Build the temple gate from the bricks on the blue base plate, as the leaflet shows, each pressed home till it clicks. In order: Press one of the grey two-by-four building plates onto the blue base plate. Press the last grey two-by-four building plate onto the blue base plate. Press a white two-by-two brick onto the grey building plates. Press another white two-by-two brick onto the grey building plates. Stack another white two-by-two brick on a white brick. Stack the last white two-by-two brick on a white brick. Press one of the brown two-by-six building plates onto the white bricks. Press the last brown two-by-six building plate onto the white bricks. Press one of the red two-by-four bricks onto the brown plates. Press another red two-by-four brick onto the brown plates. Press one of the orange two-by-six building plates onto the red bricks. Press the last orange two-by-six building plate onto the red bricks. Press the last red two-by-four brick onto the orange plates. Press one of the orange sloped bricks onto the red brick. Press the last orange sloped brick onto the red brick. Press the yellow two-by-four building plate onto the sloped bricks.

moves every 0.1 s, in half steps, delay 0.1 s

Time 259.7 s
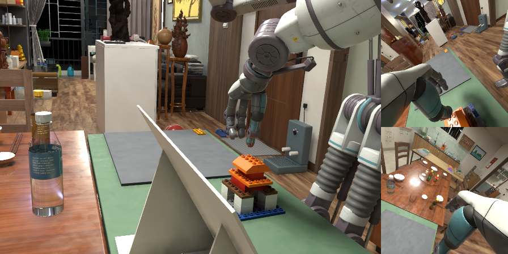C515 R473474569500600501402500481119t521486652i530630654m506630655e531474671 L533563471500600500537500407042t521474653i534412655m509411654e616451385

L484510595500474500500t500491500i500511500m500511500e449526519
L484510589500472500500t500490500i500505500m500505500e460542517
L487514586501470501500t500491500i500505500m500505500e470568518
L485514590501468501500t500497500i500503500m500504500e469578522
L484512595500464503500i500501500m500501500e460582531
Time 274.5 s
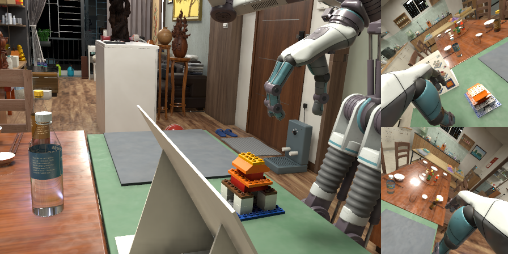C515 R473474570500600501402501481119t521486652i530630654m506630655e531474671 L553538432502600502592498538080t521492653i534392654m509392655e669443383

hold
hold
hold
hold
hold
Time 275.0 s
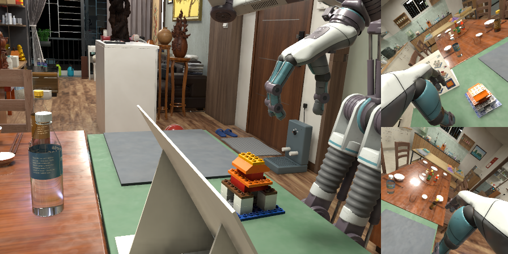C515 R473474570500600501402501481119t521486652i530630654m506630655e531474671 L553538432502600502592498538080t521492653i534392654m509392655e670442383

hold
hold
hold
hold
hold
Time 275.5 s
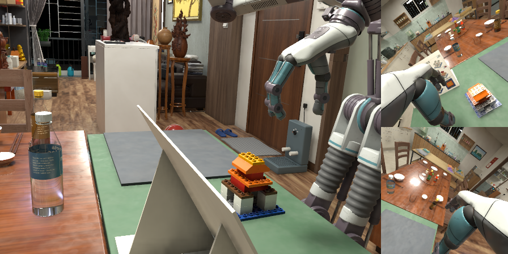C515 R473474570500600501402501481119t521486652i530630654m506630655e531474671 L553538432502600502592498538080t521492653i534392654m509392655e669442383

done
